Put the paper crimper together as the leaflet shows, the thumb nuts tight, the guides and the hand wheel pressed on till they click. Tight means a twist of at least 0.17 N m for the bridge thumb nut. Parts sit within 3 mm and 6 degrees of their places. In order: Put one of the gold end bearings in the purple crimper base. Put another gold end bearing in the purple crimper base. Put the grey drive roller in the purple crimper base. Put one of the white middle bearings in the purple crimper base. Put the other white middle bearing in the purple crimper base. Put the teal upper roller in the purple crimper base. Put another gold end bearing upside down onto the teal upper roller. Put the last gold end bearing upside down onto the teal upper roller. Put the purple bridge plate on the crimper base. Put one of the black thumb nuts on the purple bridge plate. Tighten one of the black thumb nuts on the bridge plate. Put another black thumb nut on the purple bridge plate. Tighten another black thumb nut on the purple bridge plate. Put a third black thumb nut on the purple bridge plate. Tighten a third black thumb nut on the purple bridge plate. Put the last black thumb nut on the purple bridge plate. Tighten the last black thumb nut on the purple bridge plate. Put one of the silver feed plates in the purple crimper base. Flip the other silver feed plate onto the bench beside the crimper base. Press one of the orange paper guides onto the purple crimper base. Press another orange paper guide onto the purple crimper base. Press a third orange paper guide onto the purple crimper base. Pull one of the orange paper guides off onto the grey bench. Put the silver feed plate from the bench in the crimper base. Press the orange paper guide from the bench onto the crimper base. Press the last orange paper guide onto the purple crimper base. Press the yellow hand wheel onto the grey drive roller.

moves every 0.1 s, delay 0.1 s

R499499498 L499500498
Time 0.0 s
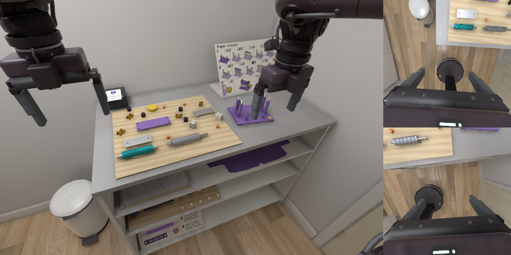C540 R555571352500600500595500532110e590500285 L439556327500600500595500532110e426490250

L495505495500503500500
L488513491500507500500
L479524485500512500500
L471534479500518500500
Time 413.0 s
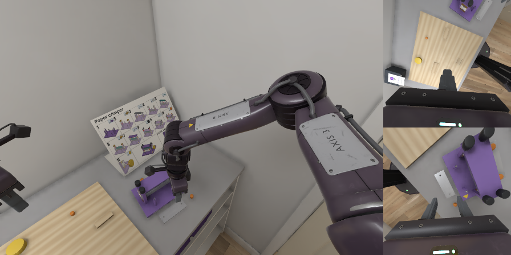C540 R485656340494600499465499594048e552545326 L405598300501600499589499455000e382518230

R492535492502477496500
R495537494502484497500e476528498
R498533497501492499500e486529498
R500525499500498500503
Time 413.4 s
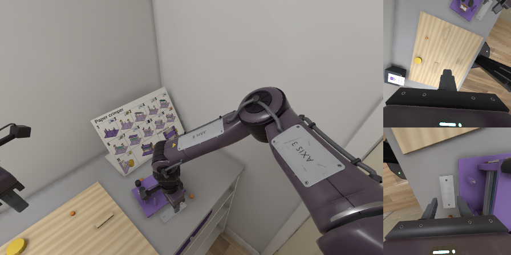C540 R481672337501600500438501578048e539554325 L406598300501600499589499455000e382518230

R502513499
R502503499
hold
hold
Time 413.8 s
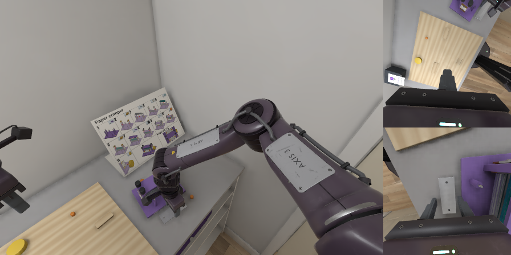C540 R481678337501600500438501578051e537560324 L406599300501600499589499455000e381518230

hold
hold
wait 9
R502507500500500501500e501511500
R503514501e503518499
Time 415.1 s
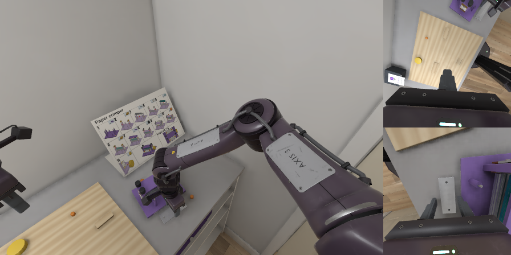C540 R481678337501600500438501578051e537560324 L406599300501600499589499455000e382518230

R503514500e500516498
R501509500
R500505499
hold
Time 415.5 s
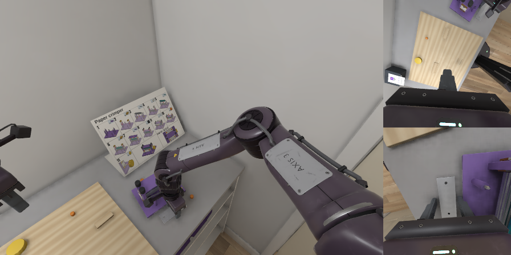C540 R482683338500600499438500578051e538565324 L405599300501600499589499455000e382518230

R501500499
R502500499501500500485
hold
hold
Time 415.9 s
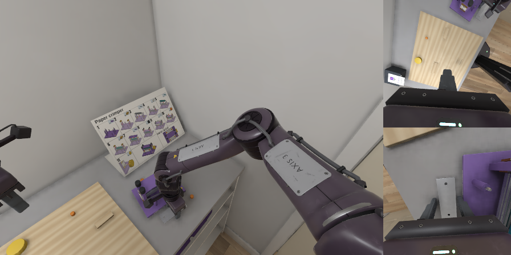C540 R482683338500600500438500578051e538565324 L405599300501600499589499455000e382518230

hold
R500501500500500501500
hold
hold
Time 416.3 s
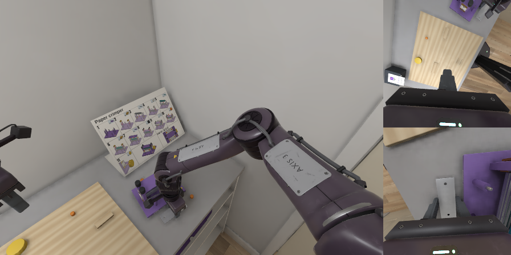C540 R482683338500600500438500578041e538565324 L405599300501600499589499455000e382518231

hold
R501488499
R501473500
R500459501
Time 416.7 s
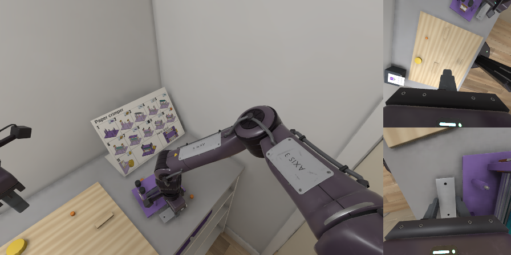C540 R482680338499600500438499578041e539564324 L405599300501600499589499455000e382518230

R499450502501500501500
R496445506505500504500e513466501
R492446510509500507500
R486452517514500511500
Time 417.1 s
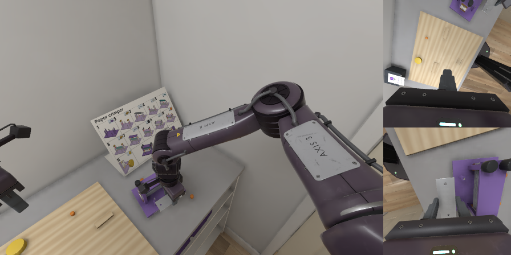C540 R480657340495600506438492578041e545550326 L405598300501600499589499455000e382518230

R481462523517500514500
R481484525518500515500
R483504523517500514500
R490518513511500508500
